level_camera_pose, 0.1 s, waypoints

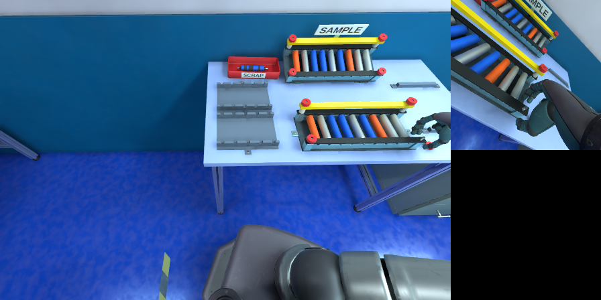R 636 527 375, 0 100 0, -1 0 100, 42, tips 15 19 124, 24 75 125, 6 75 125, -10 40 63, -22 39 59. Base. Camera 573, 0 85 53, 100 0 0
R659632344500600500499500600042t500500500i500500500m500500500r500500500l500500500 B500500500

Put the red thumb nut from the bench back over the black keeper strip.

R660627344500600500499500600042r500500501l500499501
